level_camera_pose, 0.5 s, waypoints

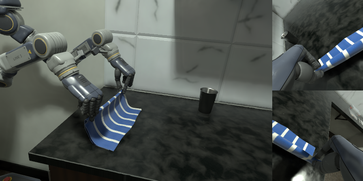R -118 294 508, 1 100 0, 94 0 -35, 0, tips 15 37 125, 17 50 125, 6 45 63, -10 43 56, -22 42 51. L -32 294 752, 0 100 0, -94 0 35, 0, tips 15 -36 125, 17 -50 125, 6 -45 63, -10 -43 56, -22 -42 51. Camera 1219, 3 36 93, 100 -7 0
R471573377501600500594500465000t500500500i500500500m500500500r500500500l500500500 L492573438500600500406500535000t500500500i500500500m500500500r500500500l500500500

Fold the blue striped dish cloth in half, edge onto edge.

R458588382500600501594500465000t502512496i502490496 L479588443500600500406500535000t501486496i502513495r500500499l501501500
